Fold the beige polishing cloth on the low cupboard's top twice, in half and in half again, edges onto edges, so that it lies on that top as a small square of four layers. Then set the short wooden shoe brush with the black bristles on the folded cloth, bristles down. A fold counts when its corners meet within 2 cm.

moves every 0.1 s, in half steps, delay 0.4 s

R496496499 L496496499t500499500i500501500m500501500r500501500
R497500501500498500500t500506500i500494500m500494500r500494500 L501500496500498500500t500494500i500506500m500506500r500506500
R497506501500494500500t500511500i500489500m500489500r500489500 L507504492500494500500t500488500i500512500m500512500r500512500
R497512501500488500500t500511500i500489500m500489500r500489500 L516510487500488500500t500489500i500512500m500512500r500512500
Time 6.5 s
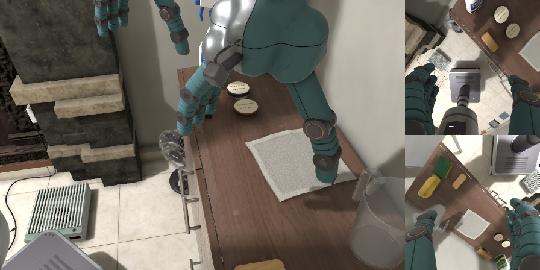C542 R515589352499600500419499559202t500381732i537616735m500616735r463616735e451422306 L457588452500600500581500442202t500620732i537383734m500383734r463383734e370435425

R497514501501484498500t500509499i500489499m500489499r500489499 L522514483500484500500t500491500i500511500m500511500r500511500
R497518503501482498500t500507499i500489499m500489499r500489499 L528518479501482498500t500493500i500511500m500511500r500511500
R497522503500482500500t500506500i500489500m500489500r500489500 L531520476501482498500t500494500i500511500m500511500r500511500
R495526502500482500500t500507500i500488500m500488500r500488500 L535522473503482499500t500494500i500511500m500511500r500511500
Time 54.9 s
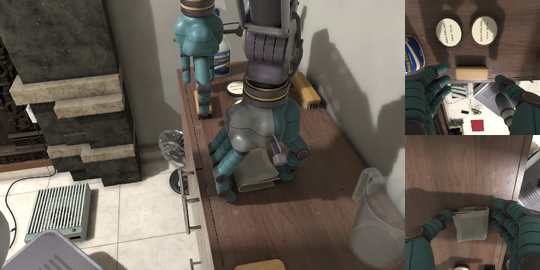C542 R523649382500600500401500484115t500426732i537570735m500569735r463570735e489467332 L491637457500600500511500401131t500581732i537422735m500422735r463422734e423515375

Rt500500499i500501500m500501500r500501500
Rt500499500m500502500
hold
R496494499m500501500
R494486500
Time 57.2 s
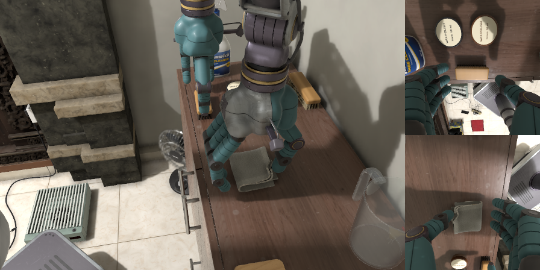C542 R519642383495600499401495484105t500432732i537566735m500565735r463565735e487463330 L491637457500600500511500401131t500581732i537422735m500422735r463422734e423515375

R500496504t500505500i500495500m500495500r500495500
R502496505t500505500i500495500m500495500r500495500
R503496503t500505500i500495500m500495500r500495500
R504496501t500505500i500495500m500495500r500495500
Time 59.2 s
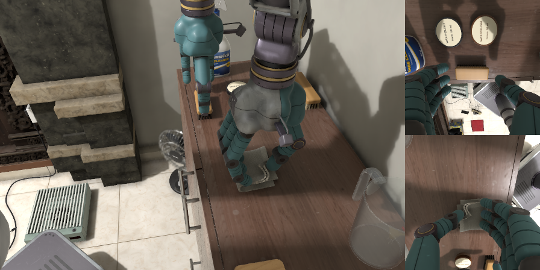C542 R524643386495600499401495484046t500461732i537533735m500536735r463533735e489466330 L491637457500600500511500401131t500581732i537422735m500422735r463422734e423515375

R504496501t500506500i500494500m500495500r500494500
R504496501t500506500i500494500m500495500r500494500
R504498501t500506500i500494500m500495500r500494500
R504498500t500506500i500494500m500495500r500494500
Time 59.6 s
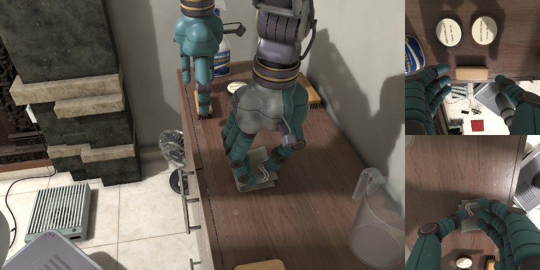C542 R525643386495600499401495484033t500468732i537526735m500529735r463525735e489467330 L491637457500600500511500401131t500581732i537422735m500422735r463422734e423515375

R503498499t500506500i500494500m500495500r500494500
R502498501t500506500i500494500m500495500r500494500
R504498501t500506500i500494500m500495500r500494500
R504496501t500506500i500494500m500495500r500494500
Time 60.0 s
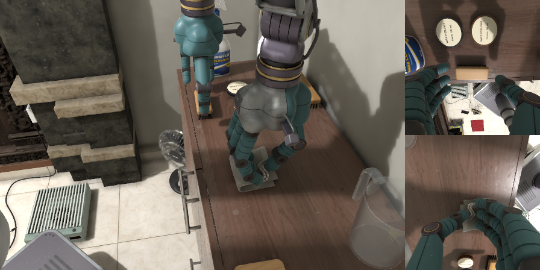C542 R526643387495600499401495484020t500475732i537518735m500523735r463518735e490468330 L491637457500600500511500401131t500581732i537422735m500422735r463422734e423515375

R504496500t500506500i500494500m500494500r500494500
R503498499t500506499i500495499m500494499r500496499
R500498500t500507499m500493499
Rt500505498i500498499m500496498r500498499
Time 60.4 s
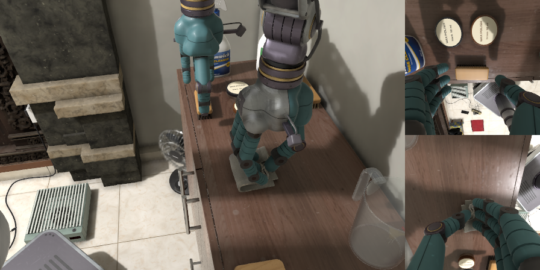C542 R527643387495600499401495484009t500481732i537512735m500518735r463512735e490469330 L491637457500600500511500401131t500581732i537422735m500422735r463422734e423515375

Rt500508497i500497499m500494498r500497499
Rt500510495i500496498m500493497r500496498
Ri500497499r500497499
hold
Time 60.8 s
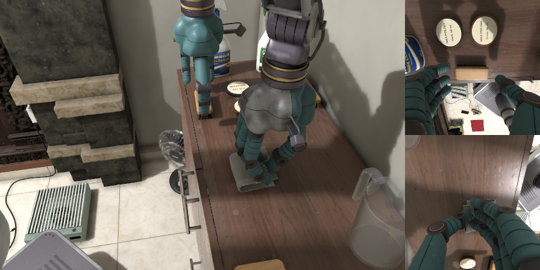C542 R529643387495600499401495484003t500485733i537505735m500516736r463505734e490469330 L491637457500600500511500401131t500581732i537422735m500422735r463422734e423515375

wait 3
R496496500
hold
hold
R488484497501500496500
R476474495502502494500
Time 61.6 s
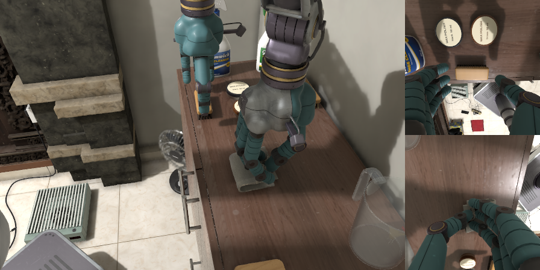C542 R529643387495600499401495484002t500487732i537501733m500517736r463501733e490469330 L491637457500600500511500401131t500581732i537422735m500422735r463422734e423515375

R471470492502502494500
R469474492502500494500
R469478492500500496500
R466480493499500497500
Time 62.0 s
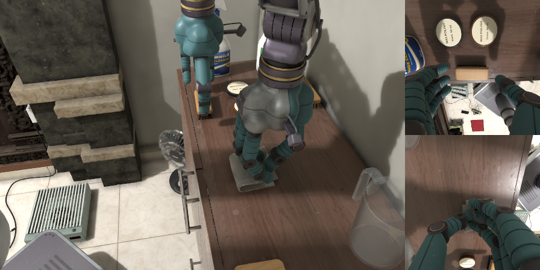C542 R527642387497600499401497484002t500487732i537501733m500517736r463501733e490468330 L491637457500600500511500401131t500581732i537422735m500422735r463422734e423515375

R466482493500500496500
R464486492500500494500
R464488492500500494500
R468490494500500496500
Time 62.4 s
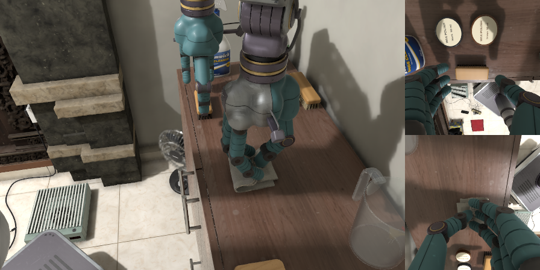C542 R521637385501600501401501485002t500487732i537501733m500517736r463501733e485459330 L491637457500600500511500401131t500581732i537422735m500422735r463422734e423515375

R481492494
hold
hold
hold
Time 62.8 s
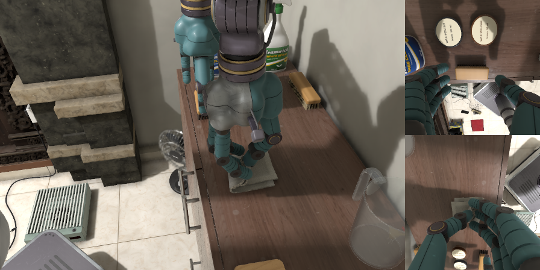C542 R515635384505600502401506485002t500487732i537501733m500517736r463501733e480452333 L491637457500600500511500401131t500581732i537422735m500422735r463422734e423515375

hold
hold
R514502502499498504500
R531506504497498507500
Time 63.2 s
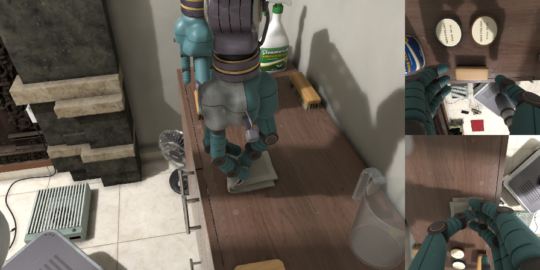C542 R513635383506600501401506485002t500487732i537501733m500517736r463501733e478450334 L491637457500600500510500401131t500581732i537422735m500422735r463422734e423515375

R538510507499500508500
R536514506501500509500
R533516505
R531518504501500503500
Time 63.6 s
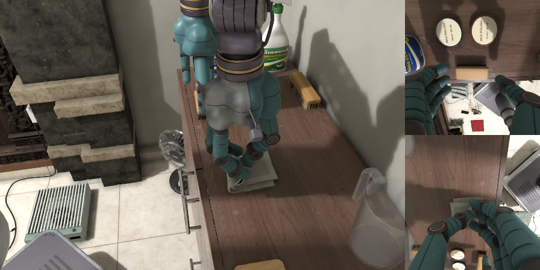C542 R514635383505600501401505484002t500487732i537501733m500517736r463501733e480452333 L491637457500600500510500401131t500581732i537422735m500422735r463422734e423515375

R526520506500500504500
R520522504500500504500
R513512501m500491497
hold
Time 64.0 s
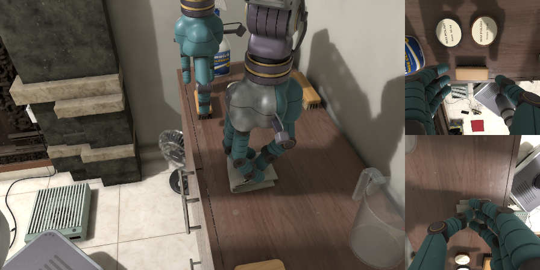C542 R523639385498600499401498484002t500487732i537501733m500517736r463501733e486461330 L491637457500600500510500401131t500581732i537422735m500422735r463422734e423515375

R497494501
hold
hold
hold
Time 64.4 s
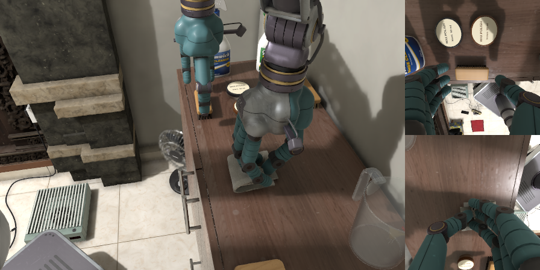C542 R527644385494600499402494484002t500487732i537501733m500517736r463501733e490469329 L491637457500600500510500401131t500581732i537422735m500422735r463422734e423515375

Rt500503498i500505501m500495498r500505501
Rt500485501i500524503m500511500r500524503
Rt500465501i500535502m500525499r500535502
Rt500462500i500537500m500525499r500537500
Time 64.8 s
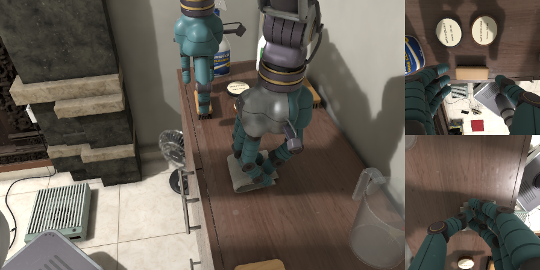C542 R527644385495600500401495484002t500487732i537501733m500517736r463501733e490468329 L491637457500600500511500401131t500581732i537422735m500422735r463422734e423515375

Rt500471499i500526499m500525499r500526499
Ri500519500r500519500
Ri500511500r500511500
hold
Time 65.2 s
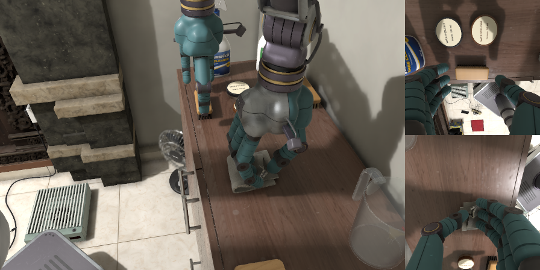C542 R527644385495600500401495484025t500474733i537522735m500527736r463522735e490468329 L491637457500600500511500401131t500581732i537422735m500422735r463422734e423515375

hold
hold
hold
hold
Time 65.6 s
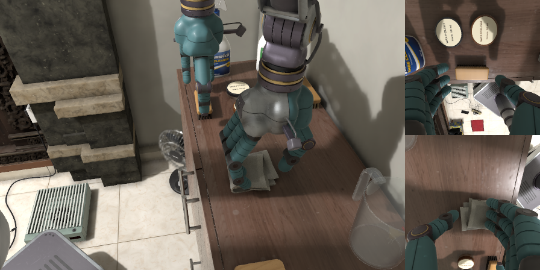C542 R527644385495600500401495484078t500445732i537551735m500552735r463551735e490468329 L491637457500600500511500401131t500581732i537422735m500422735r463422734e423515375

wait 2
R498488499499500497500
R502474501500500494500
R502460501501500492500
R499456497501502492500
R491458494501500492500
R488462493500500494500
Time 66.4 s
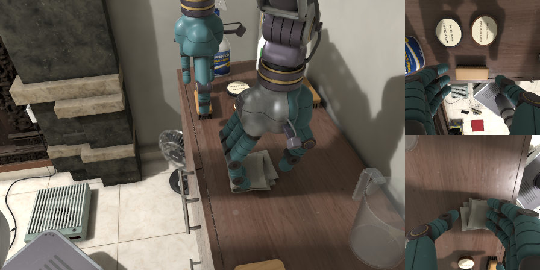C542 R527643385496600499401496484079t500445732i537553735m500552735r463553735e490468329 L491637457500600500511500401131t500581732i537422735m500422735r463422734e423515375

R490470494
hold
R498496499500500500500
R498498499
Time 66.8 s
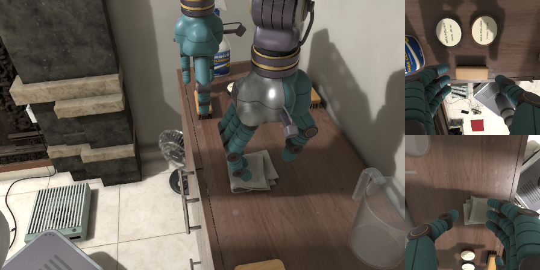C542 R527634385503600501401503484079t500445732i537553735m500552735r463553735e485459329 L491637457500600500511500401131t500581732i537422735m500422735r463422734e423515375

hold
hold
hold
R489508489499500504500t500494500i500505500m500506500r500505500
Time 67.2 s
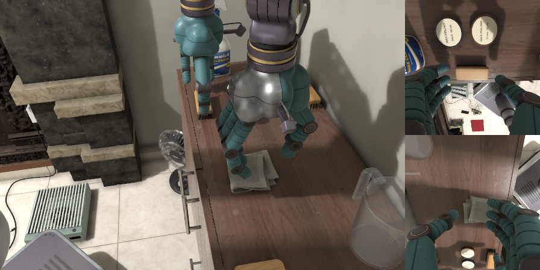C542 R527632384504600501401504485079t500445732i537553735m500552735r463553735e483455328 L491637457500600500511500401131t500581732i537422735m500422735r463422734e423515375

R481518477498500506500t500489500i500511500m500511500r500511500
R477524471500500506500t500485500i500515500m500515500r500515500
R477522471500500506500r500511500
R477524471500500506500
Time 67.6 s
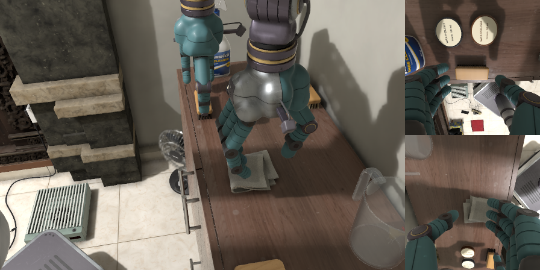C542 R527632384504600501401504484080t500445732i537553735m500552735r463553735e483455328 L491637457500600500510500401131t500581732i537422735m500422735r463422734e423515375

R479526477500500506500
R485530483
R491530490499500504500
R495526496
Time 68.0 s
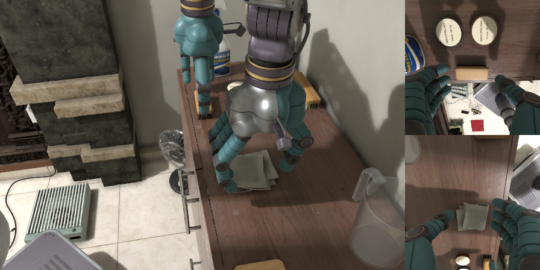C542 R522638378498600500401498484108t500431732i537567735m500567735r463567735e485458326 L491637457500600500511500401131t500581732i537422735m500422735r463422734e423515375

R494520498
R493514497
R490508498
R486500497
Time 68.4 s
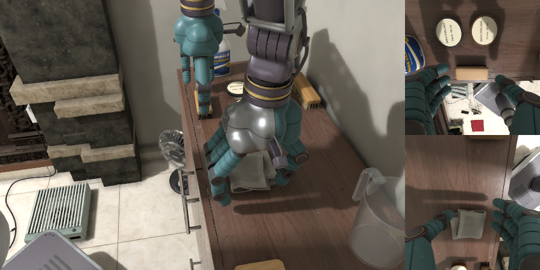C542 R520644375495600499401495484110t500430732i537568735m500568735r463568735e488463325 L491637457500600500511500401131t500581732i537422735m500422735r463422734e423515375

R486490498
R487484501
R488482502
R488482504
